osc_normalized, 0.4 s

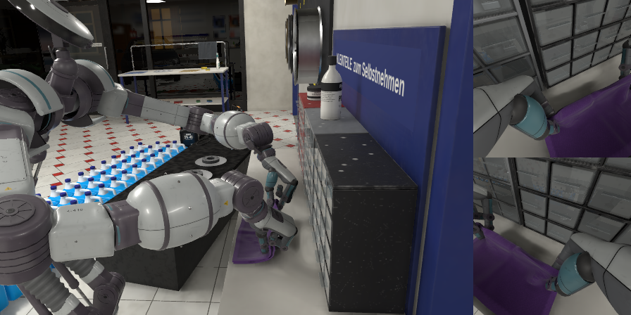R 740 -212 869, -22 34 -92, 97 18 -17, 0, tips 20 47 154, 25 68 156, 9 56 78. L 758 28 873, -22 -33 -92, -97 19 17, 0, tips 22 -45 154, 26 -66 156, 9 -56 79. Camera 765 -1116 1422, -11 95 -31, 99 10 -5

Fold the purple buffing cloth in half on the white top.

[0.060, 0.001, -0.012, 0.010, 0.020, 0.007, 1.00, 0.000, 0.000, 0.000, 0.000, 0.000, 0.000, 0.000, 0.000, 0.000, 0.069, -0.002, -0.020, -0.001, 0.025, -0.007, 1.00, 0.000, 0.000, 0.000, 0.000, 0.000, 0.000, 0.000, 0.000, 0.000]
